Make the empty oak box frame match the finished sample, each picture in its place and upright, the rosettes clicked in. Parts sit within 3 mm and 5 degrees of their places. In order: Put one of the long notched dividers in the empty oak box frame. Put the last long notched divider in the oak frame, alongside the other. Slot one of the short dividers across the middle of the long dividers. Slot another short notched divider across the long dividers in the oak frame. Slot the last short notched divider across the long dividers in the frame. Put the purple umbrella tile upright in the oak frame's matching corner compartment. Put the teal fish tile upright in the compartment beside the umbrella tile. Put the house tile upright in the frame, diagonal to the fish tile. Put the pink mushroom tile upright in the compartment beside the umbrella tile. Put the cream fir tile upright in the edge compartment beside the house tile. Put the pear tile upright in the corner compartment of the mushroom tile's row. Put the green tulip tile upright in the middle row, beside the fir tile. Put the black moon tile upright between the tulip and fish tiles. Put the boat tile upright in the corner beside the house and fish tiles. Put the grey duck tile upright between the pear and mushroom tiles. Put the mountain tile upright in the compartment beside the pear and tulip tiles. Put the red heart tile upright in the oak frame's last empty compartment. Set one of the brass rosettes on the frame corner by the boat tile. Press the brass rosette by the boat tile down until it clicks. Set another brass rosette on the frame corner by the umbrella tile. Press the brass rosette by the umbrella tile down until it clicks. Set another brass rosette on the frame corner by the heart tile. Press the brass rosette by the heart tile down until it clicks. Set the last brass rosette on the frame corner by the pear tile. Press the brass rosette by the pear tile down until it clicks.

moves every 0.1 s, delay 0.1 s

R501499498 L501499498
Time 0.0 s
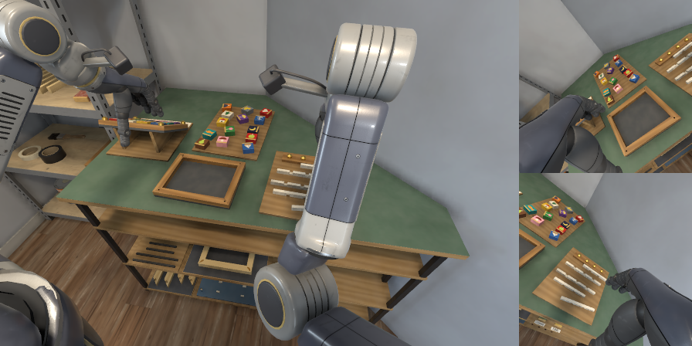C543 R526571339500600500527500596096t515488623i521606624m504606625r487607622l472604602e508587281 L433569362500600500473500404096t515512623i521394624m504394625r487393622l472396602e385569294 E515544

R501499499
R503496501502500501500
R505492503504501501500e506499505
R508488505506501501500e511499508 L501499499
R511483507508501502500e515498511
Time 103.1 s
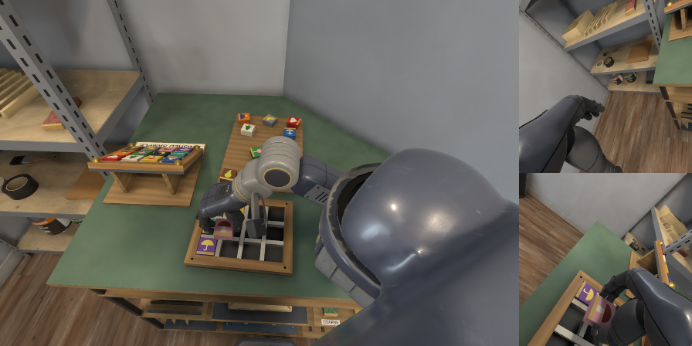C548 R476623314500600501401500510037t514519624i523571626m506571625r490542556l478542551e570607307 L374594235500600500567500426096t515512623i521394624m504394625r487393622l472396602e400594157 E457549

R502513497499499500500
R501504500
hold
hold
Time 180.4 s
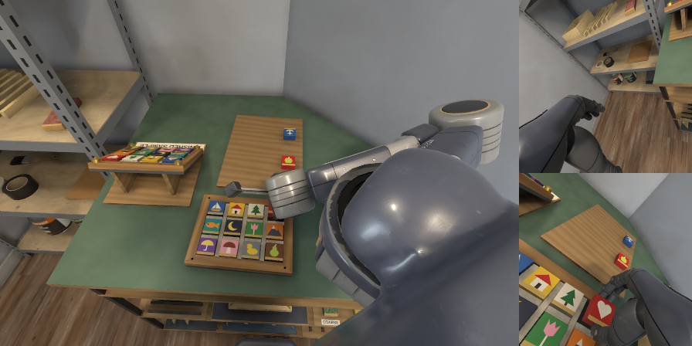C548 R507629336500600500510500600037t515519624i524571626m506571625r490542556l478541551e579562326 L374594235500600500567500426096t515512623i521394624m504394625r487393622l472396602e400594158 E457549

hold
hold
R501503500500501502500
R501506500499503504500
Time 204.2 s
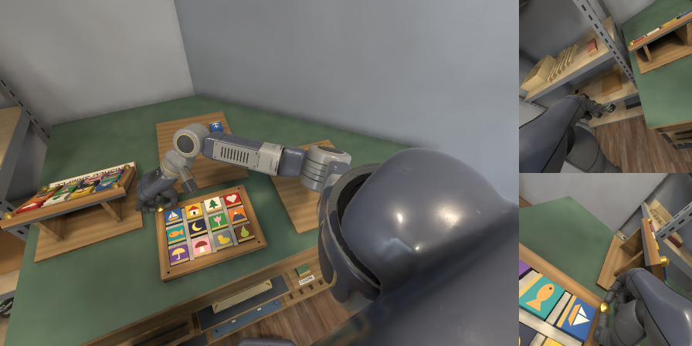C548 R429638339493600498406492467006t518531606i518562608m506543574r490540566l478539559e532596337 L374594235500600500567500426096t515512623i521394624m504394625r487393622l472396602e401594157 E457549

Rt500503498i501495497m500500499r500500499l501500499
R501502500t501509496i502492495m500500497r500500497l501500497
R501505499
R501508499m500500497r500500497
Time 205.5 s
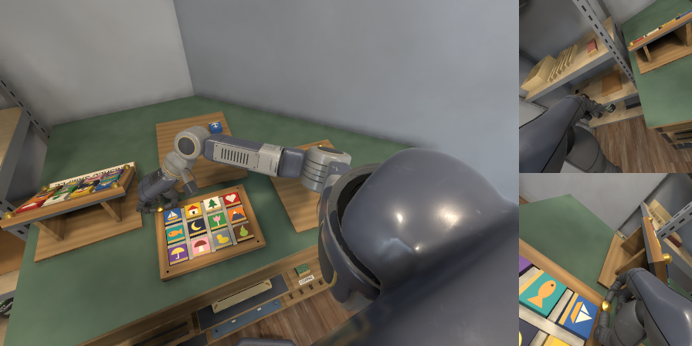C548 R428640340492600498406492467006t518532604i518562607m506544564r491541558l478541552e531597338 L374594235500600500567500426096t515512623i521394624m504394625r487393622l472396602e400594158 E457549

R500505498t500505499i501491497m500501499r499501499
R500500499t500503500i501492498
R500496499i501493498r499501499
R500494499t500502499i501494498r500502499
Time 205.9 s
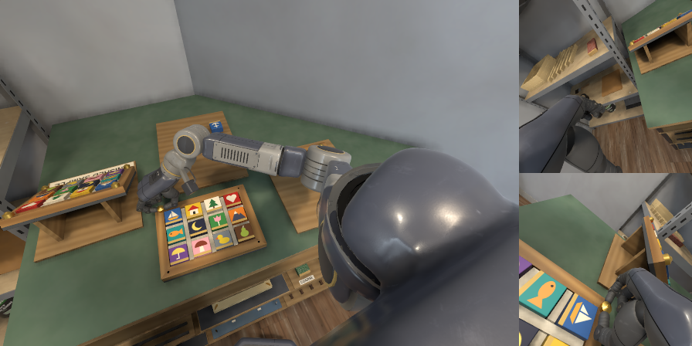C548 R429639339493600498406493467006t518532605i518561607m506545563r490542556l478541551e532596337 L374594235500600500567500426096t515512623i521394624m504394625r487393622l472396602e401594158 E457549

Ri501496498
hold
Rt500502498
hold
Rt500501499i500498499
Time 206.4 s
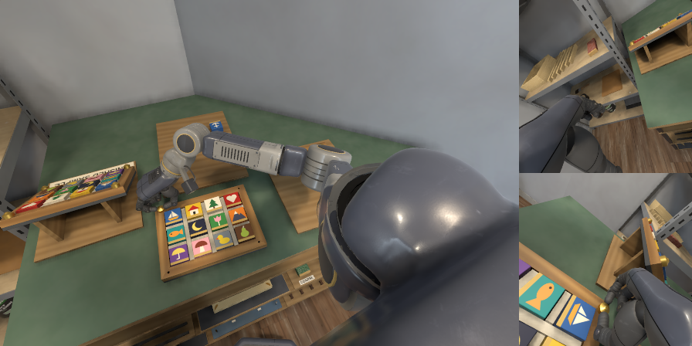C548 R429638339493600498406492467006t518532606i518561608m506545563r490543556l478541551e532596337 L374594235500600500567500426096t515512623i521394624m504394625r487393622l472396602e401594157 E457549

R500498499t500500501i500499500
R500493499t500498500i500502500
R501484499t500497501i500503500
R507474502500501500500t500496500i500506500m500500501
R516464509500504500500t499495500i499506500m500499505r500499502l501498503e513483508
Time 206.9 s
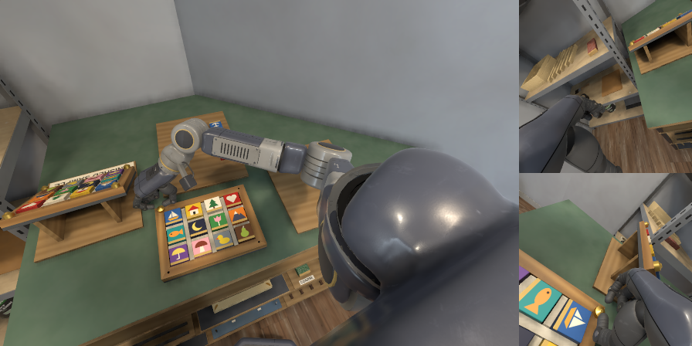C548 R429633339493600498406492467010t518529607i518563608m506545563r490543556l478541551e532595338 L374594235500600500567500426096t515512623i521394624m504394625r487393622l472396602e401594157 E457549

R530469517500508499500m500499506r500498506l500498505e526486504
R545484525500511500500m500500506r500498504l500499504e538496494
R553495530500513500500m500500506r500498506l500500502e545504485
R555499531500513500500m500499505r500499505l501500502e543505481
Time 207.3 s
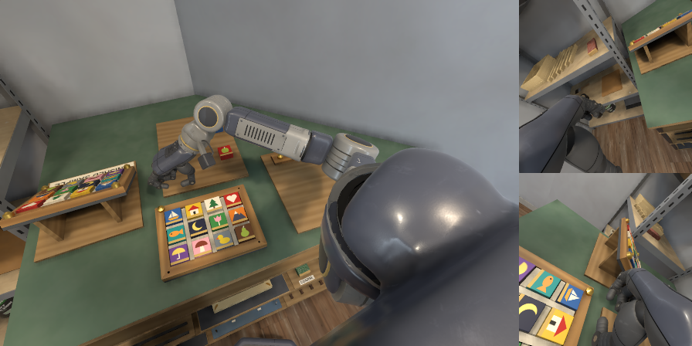C548 R444623348492600499402492480016t517525607i517568608m506545569r490541561l478540555e543590338 L374594235500600500567500426096t515512623i521394624m504394625r487393622l472396602e401594157 E457549

R555500530500513500500m500499504e540505479
R554501530499514499500l500500502e536504479
R554500531499514499500r500500501l500500502e531502479
R554499531500513499500e528500479
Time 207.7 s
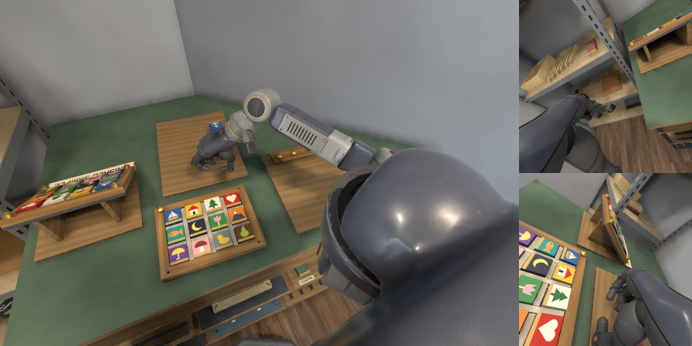C548 R468623361492600500400492501016t517525607i517568608m506543574r490540565l478539558e561593329 L374594235500600500567500426096t515512623i521394624m504394625r487393622l472396602e401594157 E457549

R554500531500513499500e524500480
R554500530500513500500l500500501e521499481
R554500530500514500500e519498483
R554499531500514499500e515497486
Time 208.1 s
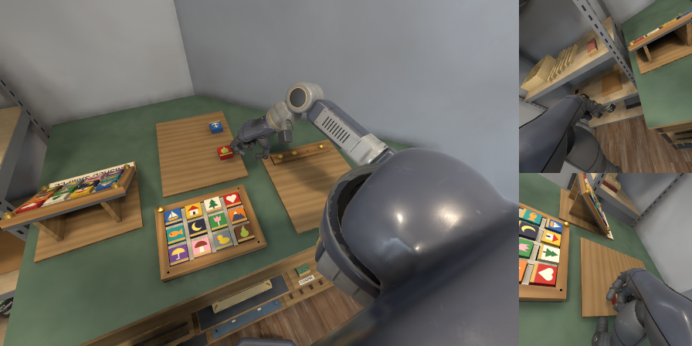C548 R492623375492600501403492521016t517525607i517568608m506543574r490540566l478539559e573593319 L374594235500600500567500426096t515512623i521394624m504394625r487393622l472396602e401594157 E457549

R554499531500513499500e512496489
R554500531500513499500e510495491
R549508527500512500500e507499492
R538521521501510500500e502505493
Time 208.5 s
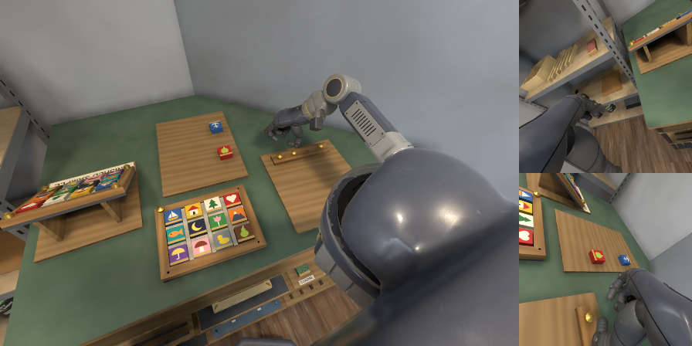C548 R516624389493600502409493541016t517525607i517568608m506543574r490540566l478539559e578592314 L374594235500600500567500426096t515512623i521394624m504394625r487393622l472396602e400594158 E457549

R524528513501506499500
R510526505
R502517500
hold
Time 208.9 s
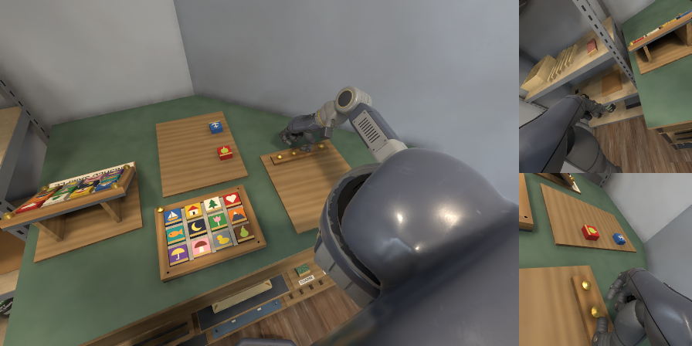C548 R525635394494600503412493547016t517525607i517568608m506543574r490540566l478539559e578595311 L374594235500600500567500426096t515512623i521394624m504394625r487393622l472396602e400594157 E457549

R500500499500501500500
hold
hold
R500507498
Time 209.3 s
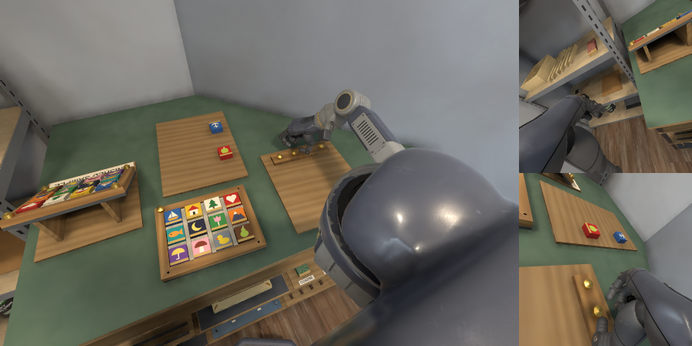C548 R525636394494600503413493548016t517525607i517568608m506543574r490540566l478539559e577596311 L374594235500600500567500426096t515512623i521394624m504394625r487393622l472396602e400594158 E457549

R499513498
R500513498
R500509499
R500505499
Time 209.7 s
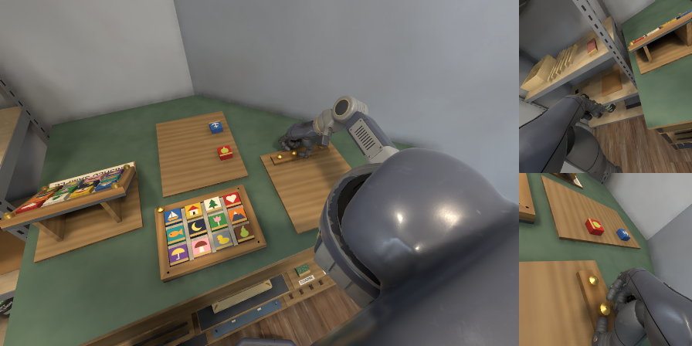C548 R524641394494600503413493548016t517525607i517568608m506543574r490540566l478539559e576598310 L374594235500600500567500426096t515512623i521394624m504394625r487393622l472396602e400594157 E457549

hold
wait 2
Rt501505500i501495500
hold
Ri501495500
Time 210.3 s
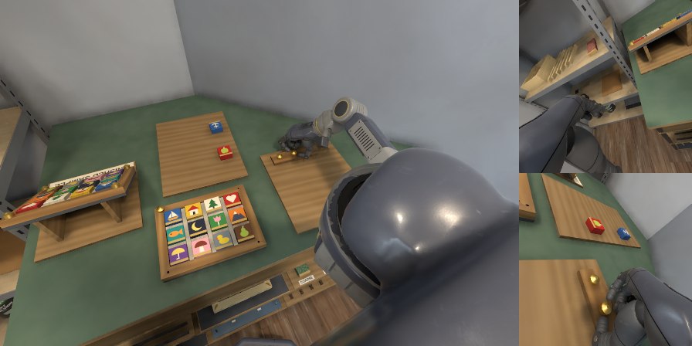C548 R524641394494600503413493548015t517526606i517567608m506543574r490540566l478539559e576598310 L374594235500600500567500426096t515512623i521394624m504394625r487393622l472396602e400594158 E457549

Ri500495500
Ri500495500
Rt500502501i500495500
Rt500499500i500499499
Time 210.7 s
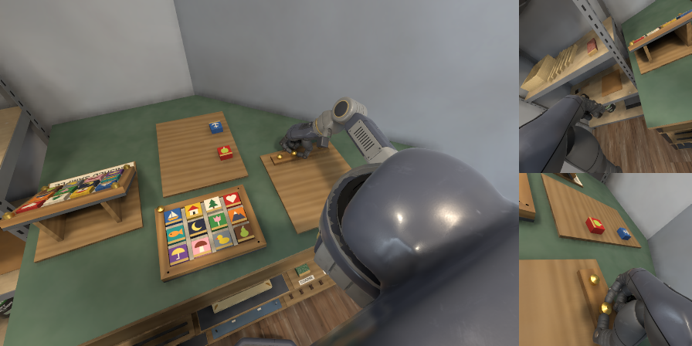C548 R524641394494600503413493548007t517530606i518561608m506543574r490540566l478539559e576599310 L374594235500600500567500426096t515512623i521394624m504394625r487393622l472396602e400594158 E457549

Rt500502499i500497498m500500497r500500498l501500498
Ri501497498r500500497
Rt501503499i501496498m500500497l501500497
R500498499m500500497r500500497
R500494499m500500497r500500497l500500498
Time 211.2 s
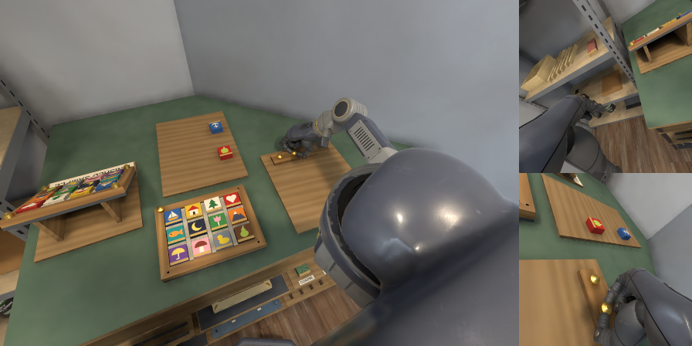C548 R524641394494600503413493548006t517531605i518561608m506543571r490540563l479539557e576599310 L374594235500600500567500426096t515512623i521394624m504394625r487393622l472396602e400594158 E457549

R500488499m500500497r500500497l500500498e504493502
R501483499e505491503
R498474497500498500500t499502499m500500497r500501498l500501498e505489505
R493461494500495500500e505484509
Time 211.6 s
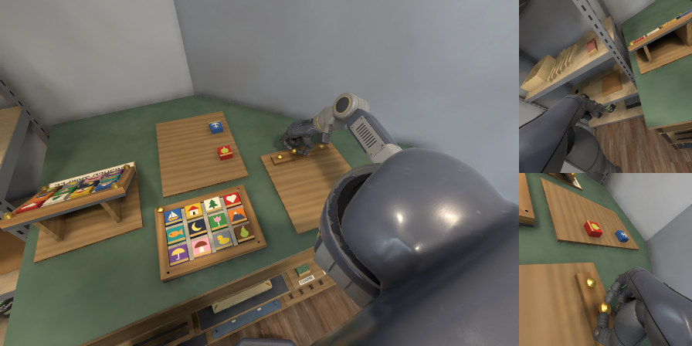C548 R524637394494600503412493548006t518531606i518561608m506544568r490540560l479540555e577596310 L374594235500600500567500426096t515512623i521394624m504394625r487393622l472396602e400594157 E457549

R479462486500485500500e501483514
R460479474500472500500m500501498r499501498l500501498e492489519
R449493465500464500500e484496522
R446498461500461500500e479498524
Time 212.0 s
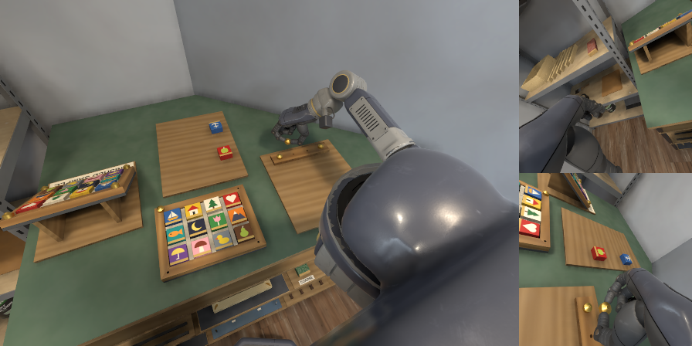C548 R514624387494600502404493526006t518532606i518561608m506544565r490541559l478541553e577590316 L374594235500600500567500426096t515512623i521394624m504394625r487393622l472396602e400594158 E457549

R447499460500461500500e475496527
R448500458500461499500e471495528
R450499456500460499500e466494528
R452499455500460500500e461494528
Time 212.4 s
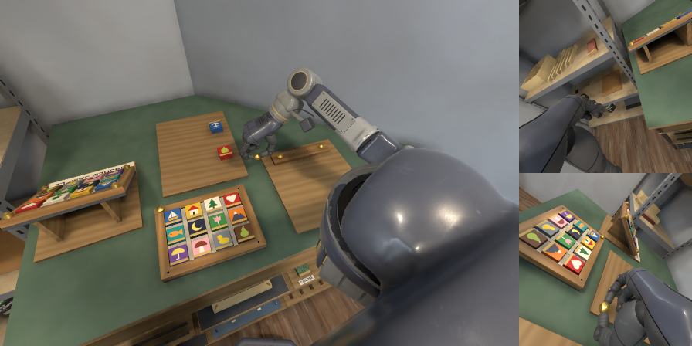C548 R491623370495600499406494467006t518532606i518561608m506545564r490541557l478541552e567589327 L374594235500600500567500426096t515512623i521394624m504394625r487393622l472396602e400594157 E457549

R454500453499460500500e457494526
R456500450499460500500e453494523
R459499448500461500500e450494519
R463499445501461500500e448494515
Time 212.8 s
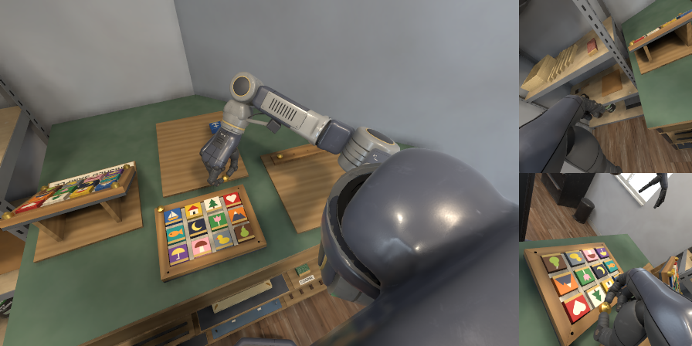C548 R470623349497600496443495418006t518532606i518561608m506545564r490541557l478541552e549586339 L374594235500600500567500426096t515512623i521394624m504394625r487393622l472396602e401594157 E457549

R468499442500461500500e446495510
R472499440500461500500e444496505
R474500439500462501500e443488503
R475500438500462500500e439481499
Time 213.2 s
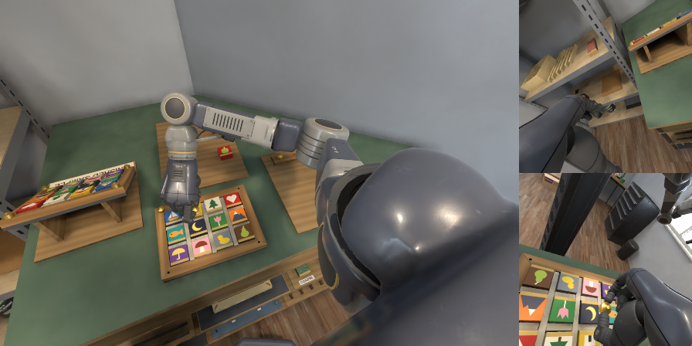C548 R455623324500600496500496400006t518532606i518561608m506545564r490541557l478541552e525584344 L374594235500600500567500426096t515512623i521394624m504394625r487393622l472396602e401594157 E457549

R478506444500465500500e440489491
R483519453500471501500e450503484
R489526469500481501500e467508485
R496525487500492500500
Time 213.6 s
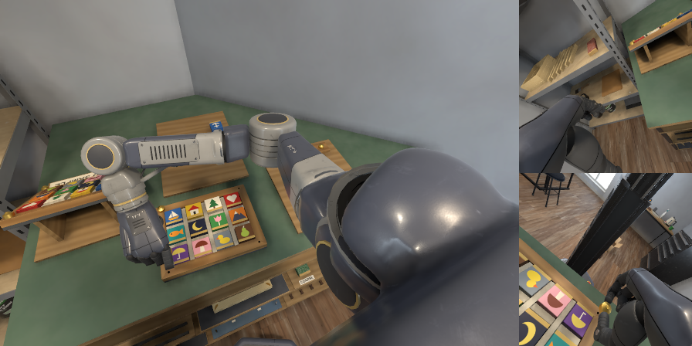C548 R445627300502600497550496414006t518532606i518561608m506545564r490541557l478541552e501579341 L375594235500600500567500426096t515512623i521394624m504394625r487393622l472396602e401594158 E457549

R501518498
R502508500
hold
R501499500500500501500
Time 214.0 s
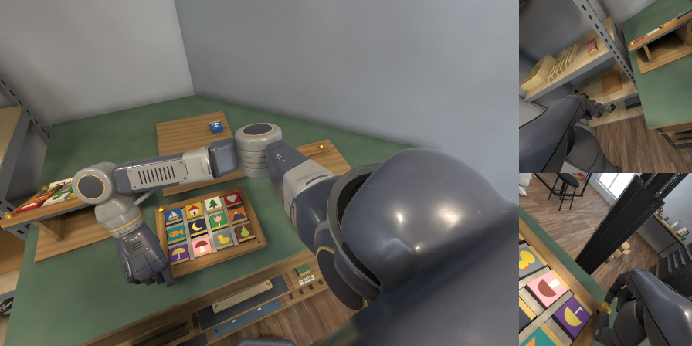C548 R444635297503600497557496418006t518532606i518561608m506545564r490541557l478541552e496582338 L375594235500600500567500426096t515512623i521394624m504394625r487393622l472396602e401594157 E457549

hold
hold
R502501500
R502504500
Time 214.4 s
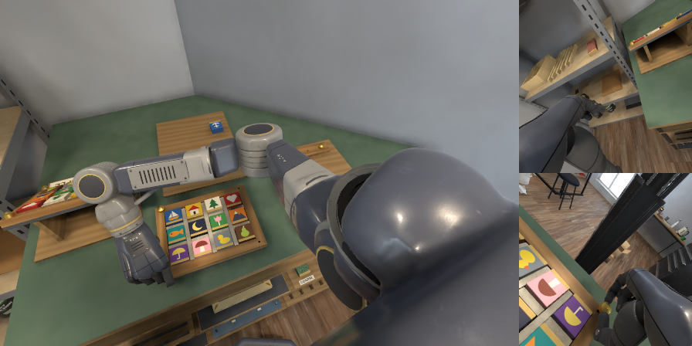C548 R444635297502600497557497418006t518532606i518561608m506545564r490541557l478541552e497583338 L375594235500600500567500426096t515512623i521394624m504394625r487393622l472396602e401594158 E457549

R501505500
R501504500
R501504500
R502504500
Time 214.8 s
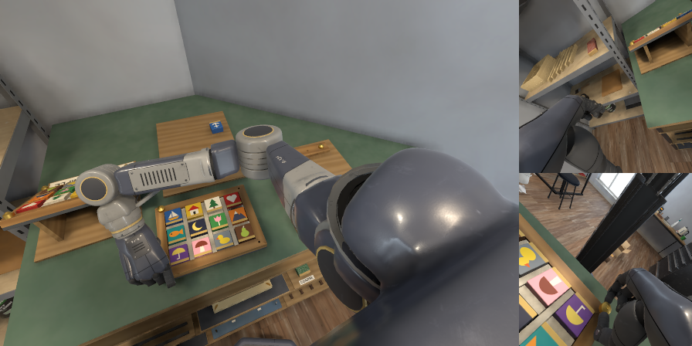C548 R444637297502600497557496418006t518532606i518561608m506545564r490541557l478541552e497583338 L374594235500600500567500426096t515512623i521394624m504394625r487393622l472396602e401594158 E457549

R502503500
R501503500
hold
hold
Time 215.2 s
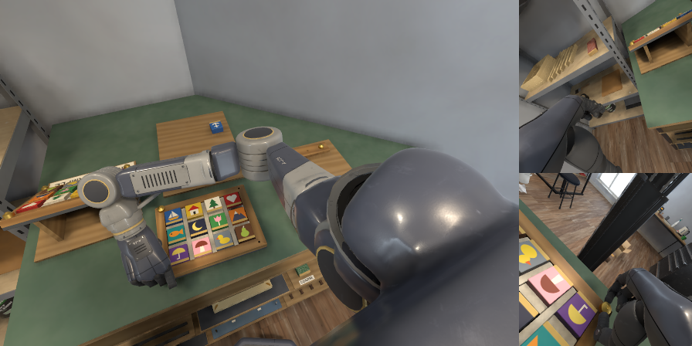C548 R444639297502600497557496418006t518532606i518561608m506545564r490541557l478541552e497584337 L374594235500600500567500426096t515512623i521394624m504394625r487393622l472396602e401594158 E457549

hold
R502499500498500499500t500501499i500498499
R502499500497500498500t500499500i500499500
R502498500t500498500i500501500
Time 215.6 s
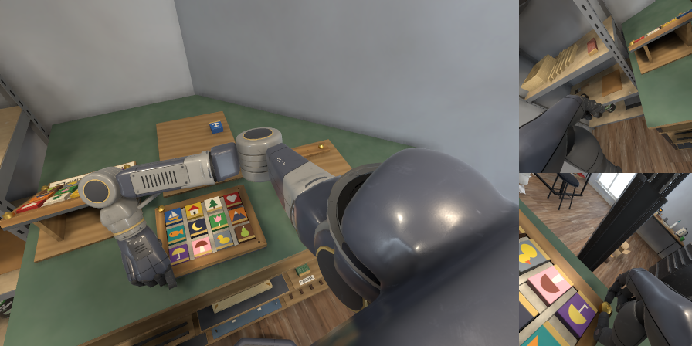C548 R444639297503600495557494418006t518532606i518562608m506545564r490541557l478541552e497585337 L374594235500600500567500426096t515512623i521394624m504394625r487393622l472396602e401594158 E457549

R501497499499500500500t500497501i500503500
Rt500497501i500504500
Rt500498500
Rm500499504r500500502l500500502
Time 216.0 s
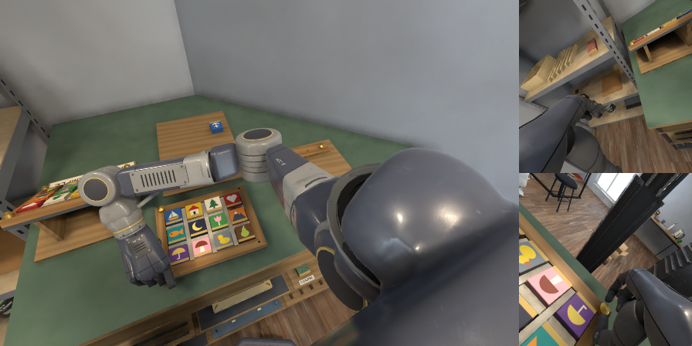C548 R444638297504600494557493418011t518528607i518565608m506545564r490541557l478541552e497585337 L375594235500600500567500426096t515512623i521394624m504394625r487393622l472396602e401594158 E457549

Rm500500506r500499506l500500503
Rt500505500i500495500m500499510r500499509l501498507
Rm500500507l501498506
Ri500494500r500500503
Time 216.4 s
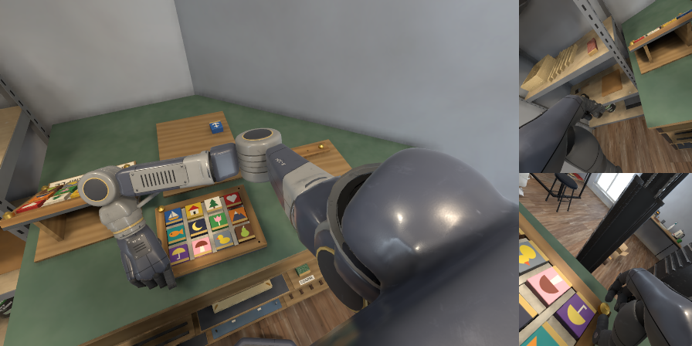C548 R444638297504600494557493418008t518530607i518563608m506543572r490540564l479540557e497585337 L375594235500600500567500426096t515512623i521394624m504394625r487393622l472396602e401594158 E457549

R502500501500500499500t500499500i501494500
Rt500500499i500497498
R501500500t500506496i501493495m500500497r500500497l500500498
Rt501511494i502490493
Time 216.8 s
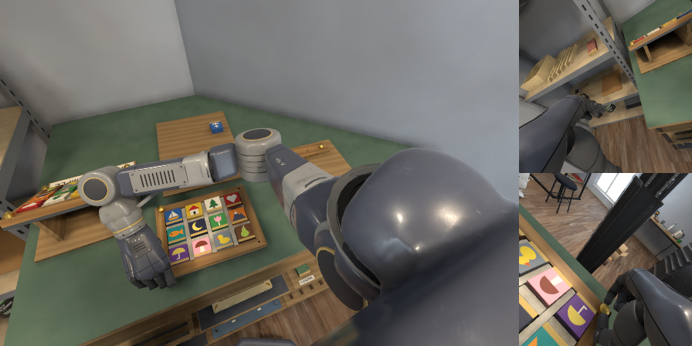C548 R444638297505600494557492418007t517530606i518560608m506544574r490540566l479539559e496585337 L374594235500600500567500426096t515512623i521394624m504394625r487393622l472396602e401594158 E457549

R501503500t501509495i502491495m500500497r500500497l501500497
R502507500t501511495i502489494m500500497r500500497
R502510500i502488494m500500497l501501498
R502513500t501511495i502487494m500500497r500500497l500500498e500502499
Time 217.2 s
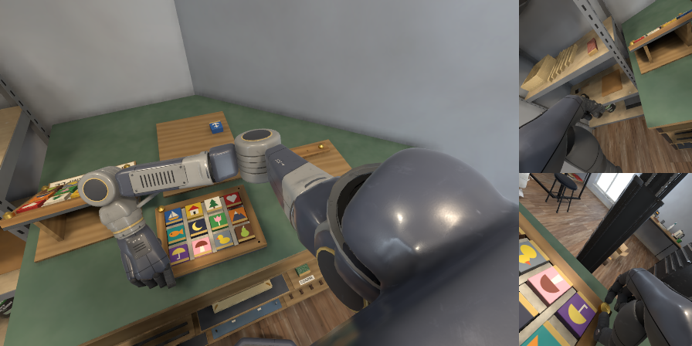C548 R444639297505600494556492418006t517532605i518561607m506544570r490540562l479539556e496585337 L374594235500600500567500426096t515512623i521394624m504394625r487393622l472396602e401594158 E457549

R502515500t501511495m500500497l500500498
R502516500501500500500m500500497r500501497l500500498
hold
R503514499t501510497m500500497r500501497l500501498
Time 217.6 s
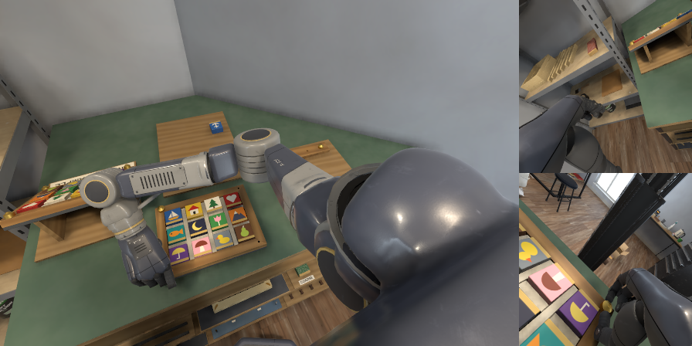C548 R443640297504600494556493418005t518533604i518563607m506544566r490541559l479540554e496585337 L374594235500600500567500426096t515512623i521394624m504394625r487393622l472396602e401594158 E457549

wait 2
R503508499t501508498i502487496m500501499r500501499l500501499
R503502499t501506499i502489497
R503498499t501505500i502490498m500501499r500502499
R503495500i501491497
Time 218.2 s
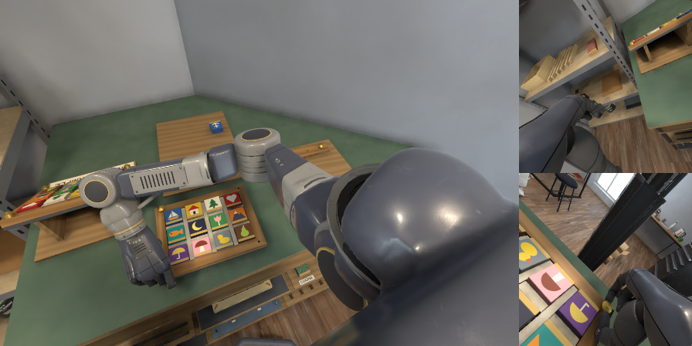C548 R443640297504600495556493418006t518533605i518562607m506545563r490542556l478541551e496585337 L374594235500600500567500426096t515512623i521394624m504394625r487393622l472396602e401594158 E457549

Rt500502499i500494498
R502497500m500500501
Rt500503498r500500501
Rl501500501
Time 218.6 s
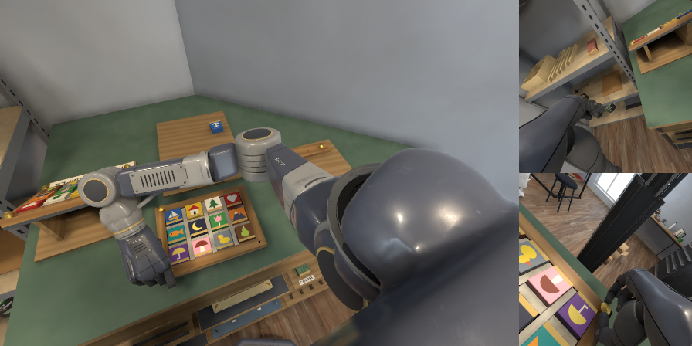C548 R444639297505600495556493418006t517532607i518561609m506545563r490543556l478542551e496585337 L375594235500600500567500426096t515512623i521394624m504394625r487393622l472396602e401594158 E457549

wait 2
Rt500502499i500497499
R501496500t500500499i500500501l500500499
R501487500t500498500i500502500
R502477502500501500500t500497500i500503499e502489505
